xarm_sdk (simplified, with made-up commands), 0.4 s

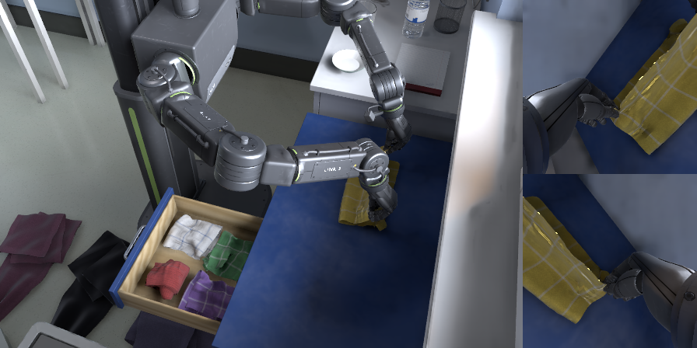R 597 -208 177, -32 -5 -95, 94 13 -33, 0, tips 11 40 103, 19 42 106, 2 39 106, -10 38 102, -24 39 92. L 598 7 177, -28 6 -96, -94 20 29, 0, tips 15 -38 105, 19 -47 107, 6 -40 106, -10 -38 102, -23 -40 92. Base. Camera 606 -992 1217, -23 60 -77, 95 32 -3
right.set_servo_cartesian([596.7, -207.9, 176.9, -161.0, 0.2, 97.9])
right.set_gripper_position(0)
right.move_thumb(11.0, 40.1, 103.5)
right.move_index(18.5, 42.3, 105.6)
right.move_middle(2.0, 38.7, 105.7)
right.move_ring(-10.5, 38.2, 102.0)
right.move_little(-23.5, 39.5, 91.7)
left.set_servo_cartesian([597.7, 7.4, 177.1, 163.1, -0.2, -101.9])
left.set_gripper_position(0)
left.move_thumb(14.7, -38.1, 105.1)
left.move_index(18.5, -46.9, 106.8)
left.move_middle(6.1, -40.2, 106.5)
left.move_ring(-10.5, -38.4, 101.6)
left.move_little(-23.4, -39.9, 91.8)
base.move(0.0, 0.0, 0.0)

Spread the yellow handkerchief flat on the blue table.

right.set_servo_cartesian([626.6, -207.1, 138.3, -151.6, 0.3, 98.0])
right.set_gripper_position(1)
right.move_thumb(15.2, 58.3, 94.8)
right.move_index(16.0, 28.8, 99.7)
right.move_middle(3.9, 32.7, 101.7)
right.move_little(-23.5, 40.0, 91.7)
left.set_servo_cartesian([629.2, 7.3, 137.7, 155.5, 0.0, -98.4])
left.move_thumb(15.2, -62.2, 95.0)
left.move_index(16.3, -28.9, 99.2)
left.move_middle(4.1, -32.4, 102.3)
left.move_little(-22.8, -40.8, 91.7)
base.move(-0.2, -0.1, 0.0)
